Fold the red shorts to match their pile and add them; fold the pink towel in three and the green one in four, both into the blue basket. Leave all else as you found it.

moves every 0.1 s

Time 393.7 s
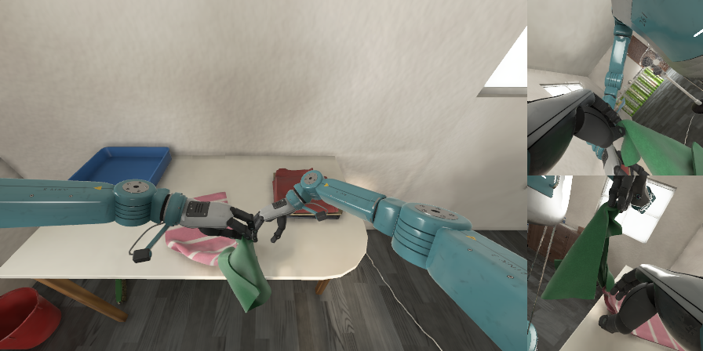C542 R502639328475590465405470492042t515519624i521575625m504575625e573578294 L491599307557582509418556508001t517459623i521443626m503443625e385545280 E500542

R477511493503491495500
R486507496502494497500
R494502499
hold
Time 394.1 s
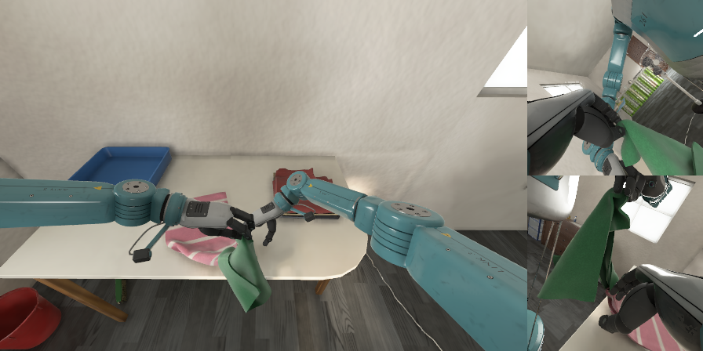C542 R497642327481592465405474484042t515519624i521575625m504575625e563578296 L491599307557582509418556508001t517459623i521443626m503443625e385545280 E500542

hold
hold
hold
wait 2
R501501492
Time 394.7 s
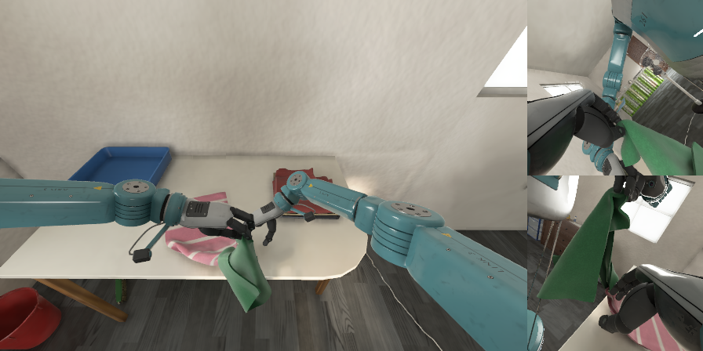C542 R497642327481592465405474485042t515519624i521575625m504575625e563578296 L491599307557582509418556508001t517459623i521443626m503443625e385545280 E500542

R502502484t500501500
R502503480i500499500m500499500
R502503481
R501502482t500504500i500497500m500498500
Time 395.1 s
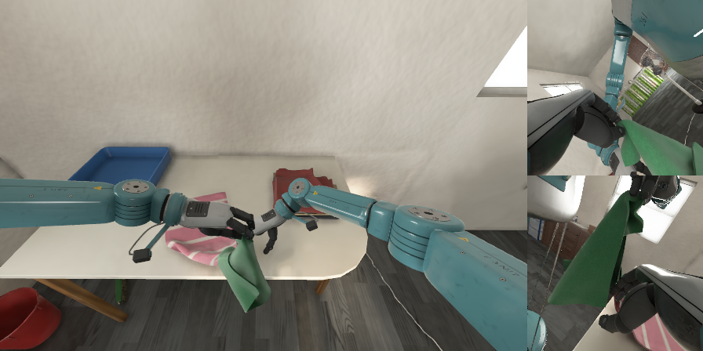C542 R498643320481592466405474485041t515519624i521575625m504574625e572580294 L491599307557582509418556508001t517459623i521443626m503443625e385545280 E500542

R501502484t500501500i500498500
R501502487t500504500i500497500m500498500
R501502489t500501500i500499500m500499500
R500501492t500499500
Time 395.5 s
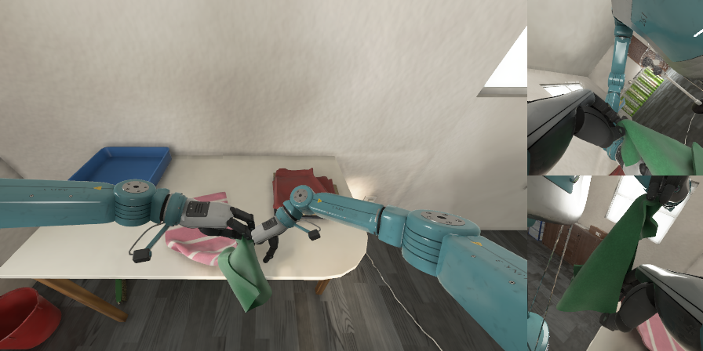C542 R498644314481592466405474485035t515522624i521572625m504572625e577581292 L491599307557582509418556508001t517459623i521443626m503443625e385545280 E500542

R501500495t500499500i500501500
hold
R500500499
hold
Rt500502500i500499500m500499500
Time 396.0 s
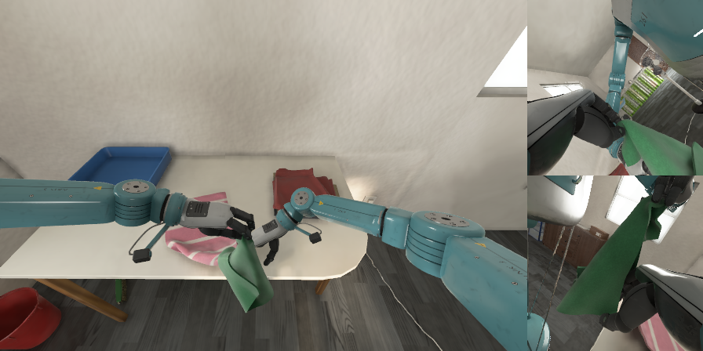C542 R498644312481592465405474485036t515521624i521572625m504572625e579581292 L491599307557582509418556508001t517459623i521443626m503443625e385545280 E500542

Rt501510498i500494499m500497499
Rt500503500i500498500m500499500
Rt500509498i500494499m500496499
Rt499498501i500499501m500499501
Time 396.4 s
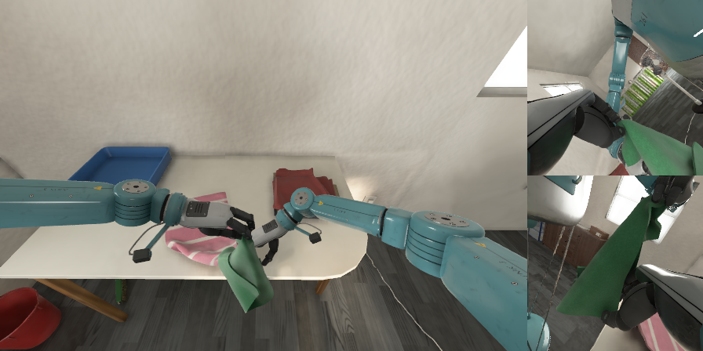C542 R498644312480592465405474485027t515527624i521568625m504570625e579581292 L491599307557582509418556508001t517459623i521443626m503443625e385545280 E500542

Rt500502500i500498500m500499500
Rt501511497i500492498m500496499
Rt500501500i500498500m500499500
Rt501507499i500494499m500497500
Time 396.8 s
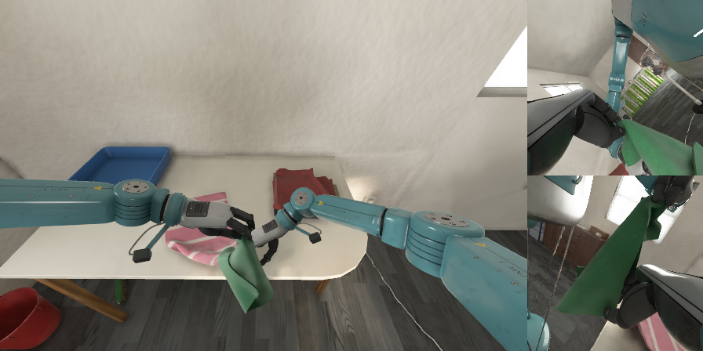C542 R498644312480592465405474485016t516534622i521562624m504567625e579581292 L491599307557582509418556508001t517459623i521443626m503443625e385545280 E500542

Rt499495502i500502501m500498501
Rt500505499i500496499m500497499
Rt501514495i500491497m500494498
Rt502523491i499485495m500492497
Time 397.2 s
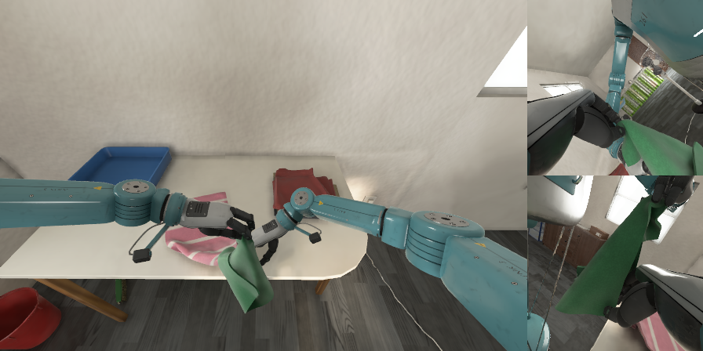C542 R498644312480592465405474485008t516538622i521558624m504563624e579581292 L491599307557582509418556508001t517459623i521443626m503443625e385545280 E500542

hold
Rt503523489i499484493m500493497
Ri499482493m500494498
Rt504525487i499480492m500493498
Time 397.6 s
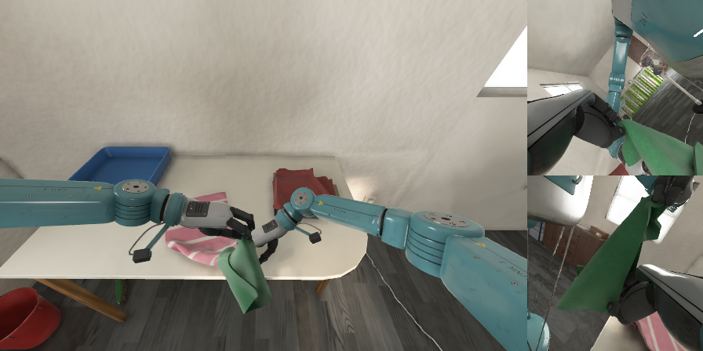C542 R498644312480592465405474485000t515544621i519557623m504556622e579581292 L491599307557582509418556508001t517459623i521443626m503443625e385545280 E500542

Rt505526486i501479491
Rt505527485i499478489m501493497
Rt504528485i496479490m501492497
Ri498478489
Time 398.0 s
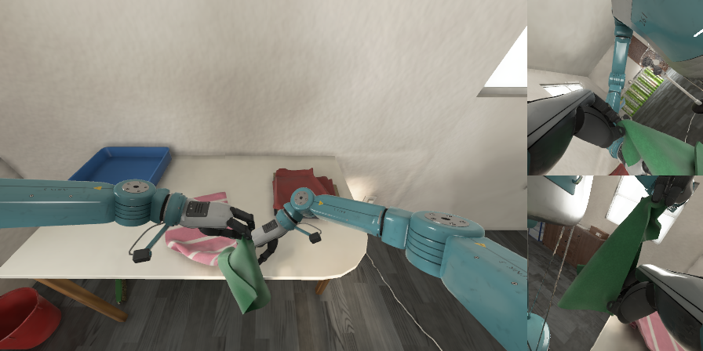C542 R498644312480592465405474485000t515545621i522556624m504554622e579581292 L491599307557582509418556508001t517459623i521443626m503443625e385545280 E500542

Ri498477489
Rt505528484m500492497
hold
Rt505529483i499476488m500492496
hold
Rm501492496
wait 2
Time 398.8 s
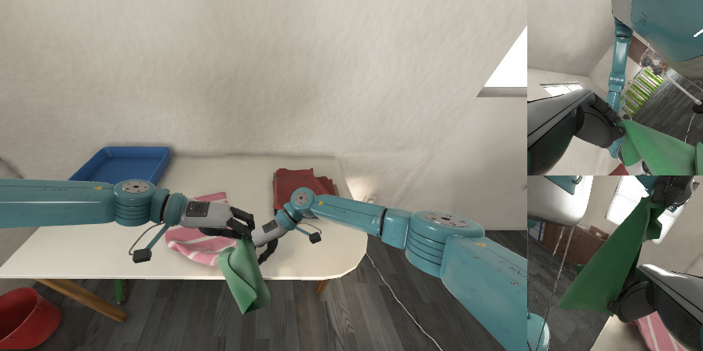C542 R498644312480592465405474485000t515545621i521555625m504554623e579581292 L491599307557582509418556508001t517459623i521443626m503443625e385545280 E500542

hold
R506498499503505500500 L499500499
R511495498505511500500 L498500499
R515493496506515501500 L498500499
